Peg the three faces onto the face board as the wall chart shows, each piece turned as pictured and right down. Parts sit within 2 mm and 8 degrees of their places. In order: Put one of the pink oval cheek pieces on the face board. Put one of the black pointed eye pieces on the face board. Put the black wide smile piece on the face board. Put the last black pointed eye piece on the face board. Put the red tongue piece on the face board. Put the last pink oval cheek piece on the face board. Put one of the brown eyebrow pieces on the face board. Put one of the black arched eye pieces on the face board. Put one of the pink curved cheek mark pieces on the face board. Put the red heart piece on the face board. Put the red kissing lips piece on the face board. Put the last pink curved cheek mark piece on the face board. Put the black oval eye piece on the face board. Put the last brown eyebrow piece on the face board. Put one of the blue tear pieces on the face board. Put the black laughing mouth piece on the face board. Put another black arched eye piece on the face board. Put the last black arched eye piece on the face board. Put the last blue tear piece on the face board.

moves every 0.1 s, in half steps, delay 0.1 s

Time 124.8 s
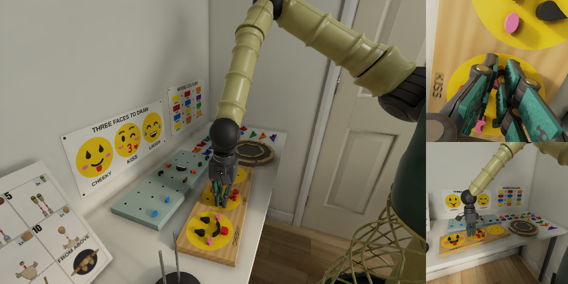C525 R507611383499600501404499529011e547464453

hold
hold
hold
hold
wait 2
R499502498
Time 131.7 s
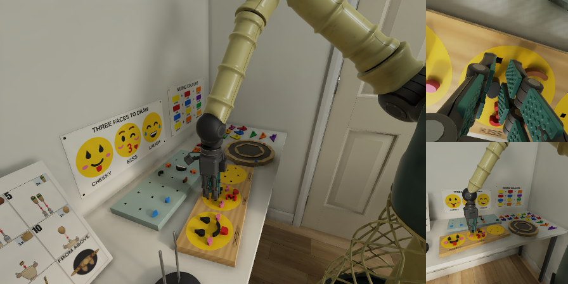C525 R498609390501600501529499596015e548451434

hold
hold
R499502498501498502500
R499504498501496502500
R502506499
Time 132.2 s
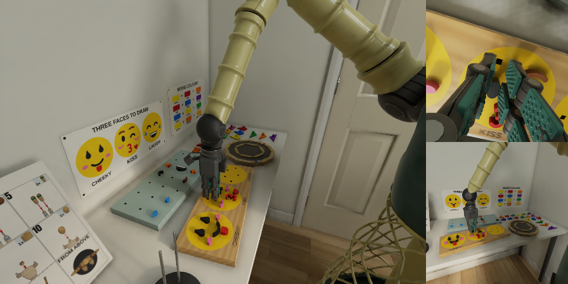C525 R498610390500600501528499596015e547451433

R500506500
R500506500
R500508500
R500508500
R500508500
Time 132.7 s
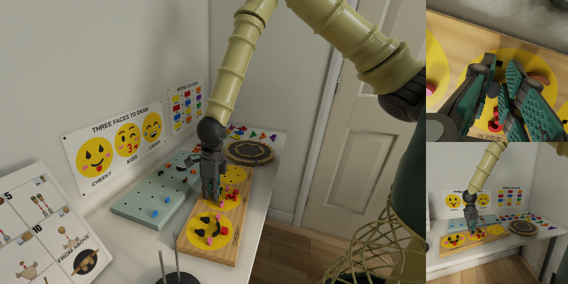C525 R498612390500600501527499596015e547452432

R500506500
R500506500
hold
hold
R500502500500500500510
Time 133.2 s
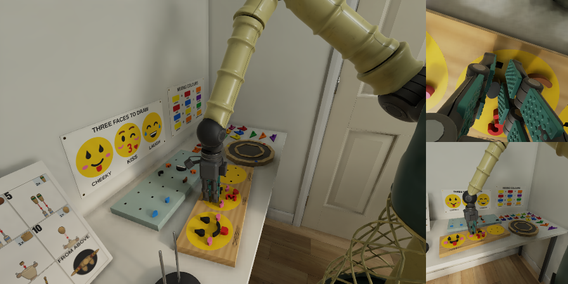C525 R498613390500600501528499596015e546453432

R500502500500500500506
hold
hold
R501492498
R502478499
